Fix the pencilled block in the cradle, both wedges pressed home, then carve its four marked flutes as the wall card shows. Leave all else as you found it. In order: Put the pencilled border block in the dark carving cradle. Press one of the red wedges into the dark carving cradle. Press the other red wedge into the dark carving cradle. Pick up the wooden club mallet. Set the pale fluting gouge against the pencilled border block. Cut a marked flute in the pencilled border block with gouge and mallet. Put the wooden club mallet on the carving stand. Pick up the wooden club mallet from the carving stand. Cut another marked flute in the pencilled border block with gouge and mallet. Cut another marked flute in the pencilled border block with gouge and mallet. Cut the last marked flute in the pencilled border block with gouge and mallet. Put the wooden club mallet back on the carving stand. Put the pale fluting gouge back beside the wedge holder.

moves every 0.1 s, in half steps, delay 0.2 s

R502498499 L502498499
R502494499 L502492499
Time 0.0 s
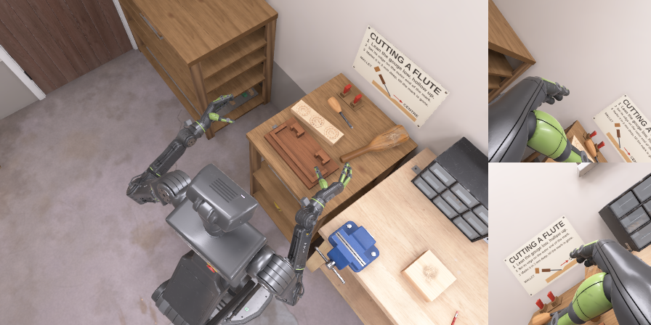C565 R575815390507505600593464495096t515488623i521606624m504606625r487607622l472604602e533863281 L478816457600495507507510401096t515512623i521394624m504394625r487393622l472396602e383845377

R502480499e500482500 L502480499e500482500
R502464499e499464498 L502464499e499462498
R501450497e500452500 L502450499e500454500
R502448499e505454502 L502446499e503458501
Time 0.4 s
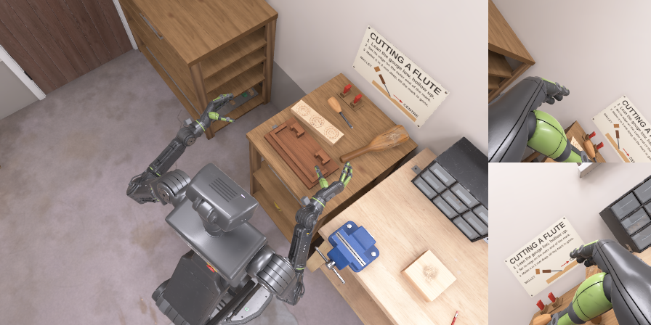C565 R575812390507505600593464495096t515488623i521606624m504606625r487607622l472604602e534862282 L478813458600495507507510401096t515512623i521394624m504394625r487393622l472396602e384844377

R502450499e505456502 L501448497e503458501
R502456499e500458500 L501454497e500458500
R501462497e496460497 L501460497e499458498
R501472497e490462494 L501470497e495456498
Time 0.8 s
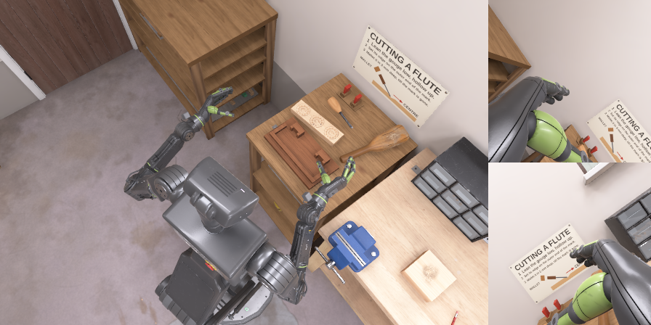C565 R575801390507506600593464496096t515488623i521606624m504606625r487607622l472604602e535852282 L478803458600495506507510401096t515512623i521394624m504394625r487393622l472396602e384834377

R501486497e491476496 Le495470498
L502496499
hold
hold
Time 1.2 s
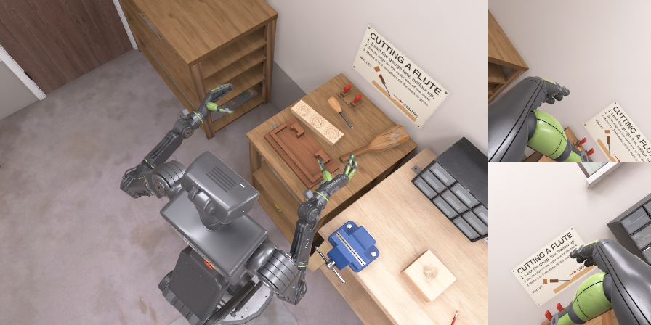C565 R575797390507506600593464496096t515488623i521606624m504606625r487607622l472604602e533844281 L478798458600495506507510401096t515512623i521394624m504394625r487393622l472396602e383826377

hold
B500501501
B500505508
B499514522
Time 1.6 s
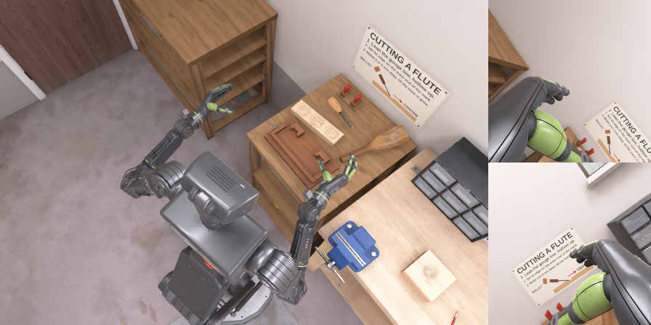C565 R575797390507506600593464495096t515488623i521606624m504606625r487607622l472604602e533844281 L478798458600495507507510401096t515512623i521394624m504394625r487393622l472396602e383826377

L497498499 B498524538
B497533552
B496540563
B496544570
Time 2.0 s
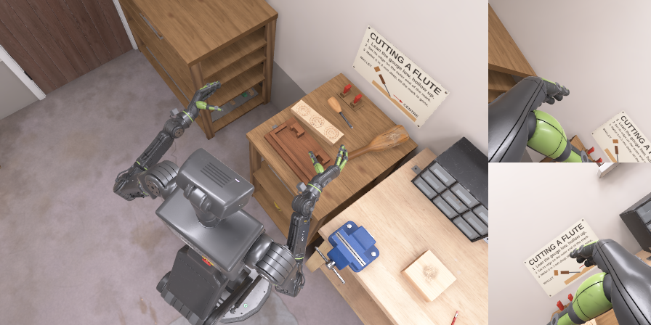C565 R564797402499505600594465503096t515488623i521606624m504606625r487607622l472604602e531844288 L463797461599495514515510402096t515512623i521394624m504394625r487393622l472396602e376826375

B495545572
B495544569
B496541565
B497535556
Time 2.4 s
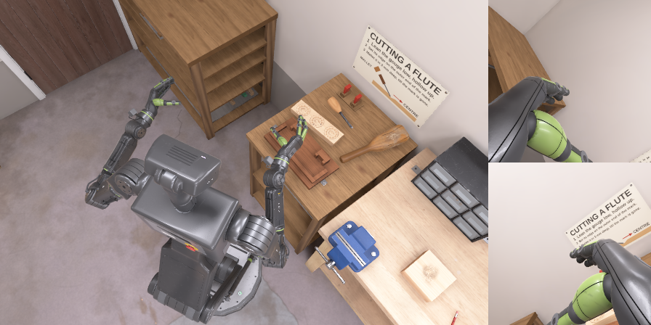C565 R527797431478506597591464522096t515488623i521606624m504606625r487607622l472604602e520844311 L415798468594495534535510407096t515512623i521394624m504394625r487393622l472396602e350826365

B498527543
B498518528
B499508513
hold
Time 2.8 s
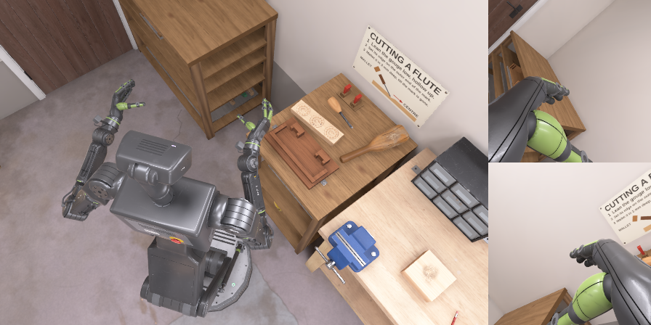C565 R497797446464506593586464536096t515488623i521606624m504606625r487607622l472604602e507844328 L380798466587495548549510413096t515512623i521394624m504394625r487393622l472396602e331826353

hold
hold
hold
hold
